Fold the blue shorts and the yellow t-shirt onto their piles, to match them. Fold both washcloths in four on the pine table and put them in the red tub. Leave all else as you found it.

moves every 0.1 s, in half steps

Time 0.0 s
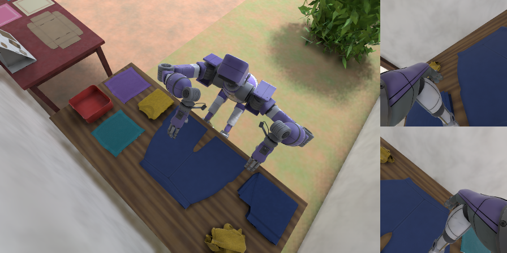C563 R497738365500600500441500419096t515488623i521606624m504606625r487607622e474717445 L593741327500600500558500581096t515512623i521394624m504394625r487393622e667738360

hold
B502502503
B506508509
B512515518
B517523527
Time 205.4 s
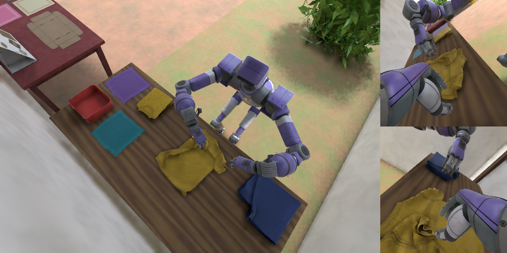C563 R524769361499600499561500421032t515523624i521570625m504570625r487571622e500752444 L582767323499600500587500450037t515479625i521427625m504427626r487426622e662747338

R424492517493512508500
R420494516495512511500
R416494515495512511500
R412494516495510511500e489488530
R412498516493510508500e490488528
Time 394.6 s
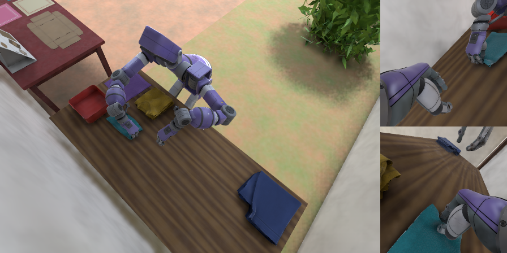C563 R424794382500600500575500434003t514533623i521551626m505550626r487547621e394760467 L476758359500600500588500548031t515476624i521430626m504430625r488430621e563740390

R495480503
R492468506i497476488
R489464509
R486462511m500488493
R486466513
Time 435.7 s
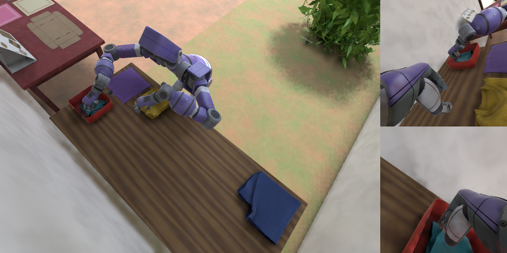C563 R349785416479595476437468429000t521544580i518547624m506544574r490540566e371757521 L441750404480598498597520511031t515476624i521430626m504430625r488430621e539735381

R500514500
hold
hold
R500504500
R499510502
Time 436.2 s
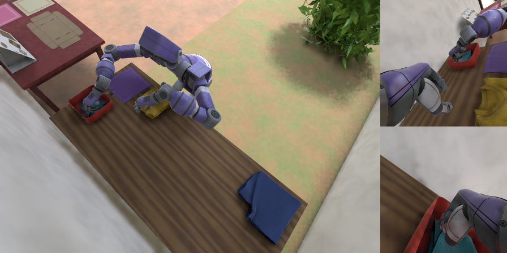C563 R349787416478595476438467429000t521544580i518548625m506544574r490540566e372758521 L441750404480598498597520511031t515476624i521430626m504430625r488430621e539735381

R499516502498502499500
R499518502
R498514499
R498510499
hold
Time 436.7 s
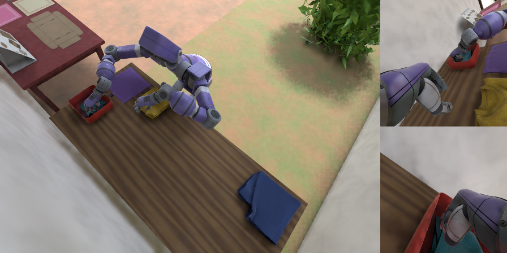C563 R349791417478594475437467430000t521544580i518548625m506544574r490540566e372760522 L441750404480598498597520511031t515476624i521430626m504430625r488430621e539735381

hold
hold
R499502502
hold
R500502500
R500504500
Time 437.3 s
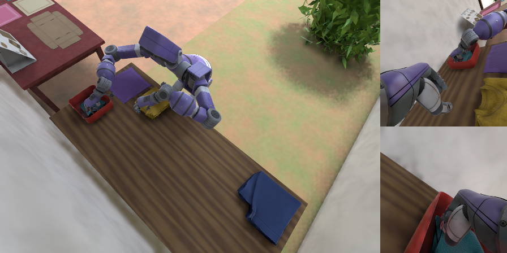C563 R349791417478594475437467430000t521544580i518548625m506544574r490540566e372760522 L441750404480598498597520511031t515476624i521430626m504430625r488430621e539735381

R500504500
R500504500
Ri499500500
R500504500
hold
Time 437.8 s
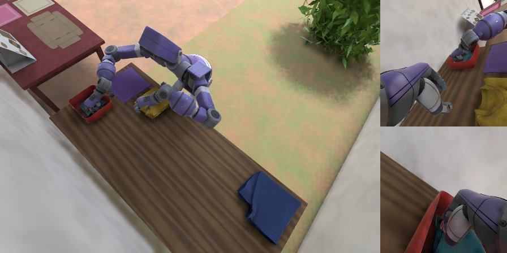C563 R349792417478594475437467430000t521544580i517548625m506544574r490540566e372760522 L441750404480598498597520511031t515476624i521430626m504430625r488430621e539735381

R500504500
hold
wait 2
R498502499
R495502496
R493502496
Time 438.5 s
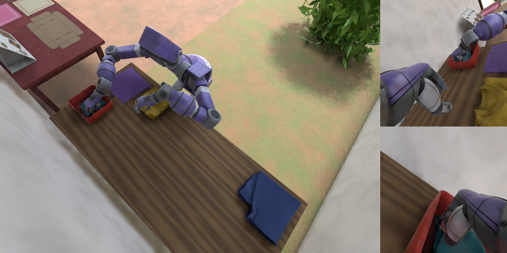C563 R349792417478594475437467430000t521544580i517547624m506544574r490540566e372760522 L441750404480598498597520511031t515476624i521430626m504430625r488430621e539735381

R493502496
R493502496i500501500
R492502493
R492502493i499502501
R493502494i499503501
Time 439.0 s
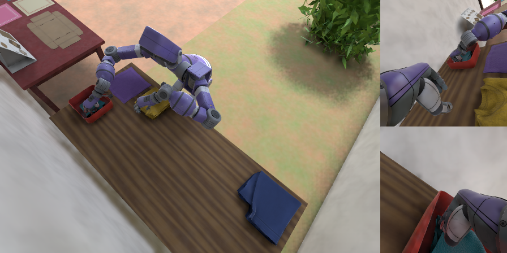C563 R346793415478594475437467430000t521544580i518545624m506544574r490540566e372760520 L441750404480598498597520511031t515476624i521430626m504430625r488430621e539735381

R493502496
R493502496i499503501
R495502496i499503501
R497502497i499503501
hold
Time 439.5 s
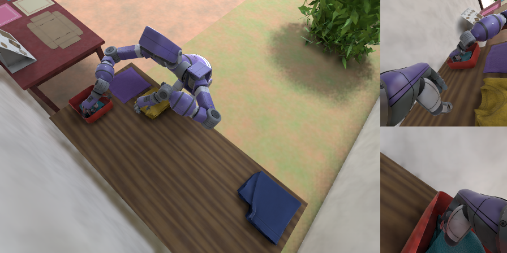C563 R345793414478594475437467430000t521544580i517548625m506544574r490540566e372761519 L441750404480598498597520511031t515476624i521430626m504430625r488430621e539735381

hold
hold
R500486500
R500468500
R500448500i499500500
R500436500502500499500i500498500
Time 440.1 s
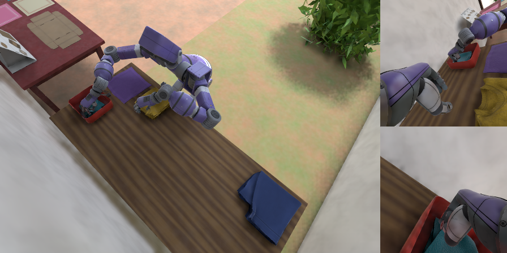C563 R345786414478594475437467430000t521544580i517550625m506544574r490540566e372758519 L441750404480598498597520511031t515476624i521430626m504430625r488430621e539735381

R501430504505500497500
R502432509506500495500e495462494
R502432513506498493500e496460493
R503432518509498492500i500499500e497462495
R506434523511500491500
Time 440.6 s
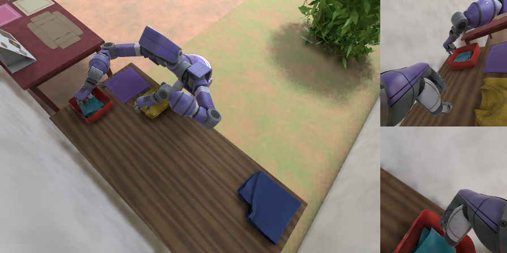C563 R346768417483597480436474428000t521544580i517548624m506544574r490540566e371749517 L441750404480598498597520511031t515476624i521430626m504430625r488430621e539735381

R507440525511500491500
R506454523509500492500i500501500
R503468518506500495500i500501500
R502484509
R501496502502500499500i500502501
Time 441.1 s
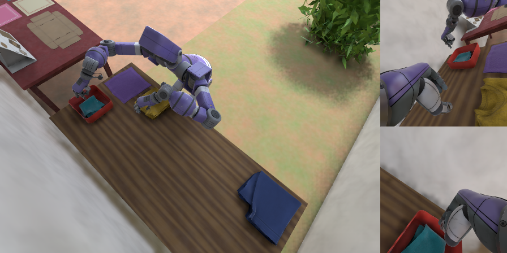C563 R347757423488598487435482426000t521544580i518546624m506544574r490540566e371743517 L441750404480598498597520511031t515476624i521430626m504430625r488430621e539735381

Ri500502501
R500500500
hold
Rt500501508i499509503m500500504r500500501
Rt498493528i499528505m499505523r500498513
